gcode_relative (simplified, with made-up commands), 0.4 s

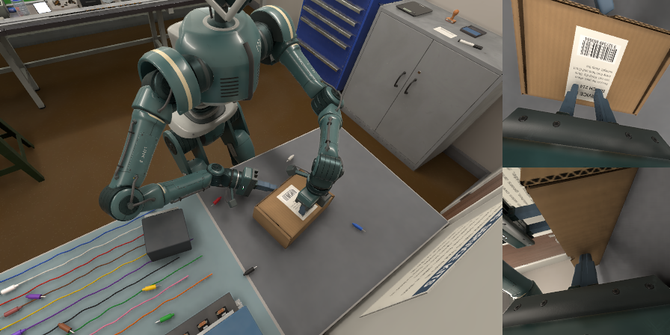R 361 -71 46, 77 61 -21, -16 -14 -98, 0. L 493 -75 86, 1 0 -100, 6 100 0, 30. Base. Camera 588 -535 813, -35 49 -79, 74 67 9

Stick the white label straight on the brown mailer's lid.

T1 G91 G1 X0.0 Y0.0 Z0.0 A0.0 B0.0 C0.0 S0.1
T2 G91 G1 X-31.8 Y2.4 Z-0.3
